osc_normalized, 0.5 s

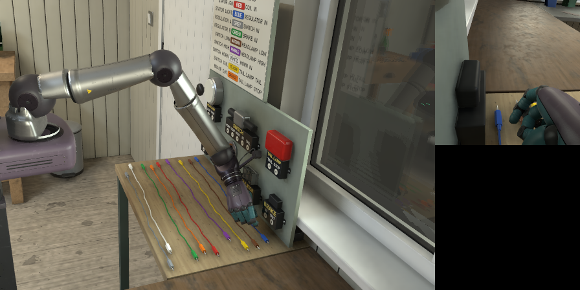R 620 -304 33, 41 -32 -86, -52 -85 7, 20, tips 17 22 107, 17 71 108, 6 44 75, -10 40 66, -21 39 60. Base. Camera -78 -1161 742, 49 78 -39, 86 -50 7

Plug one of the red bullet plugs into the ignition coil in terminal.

[0.008, -0.062, -0.161, 0.000, 0.000, 0.000, 0.58, 0.000, 0.000, 0.000, 0.000, 0.000, 0.000, 0.000, 0.000, 0.000, 0.000, 0.000, 0.000, 0.000, 0.000, 0.000, 0.000, 0.000, 0.000]
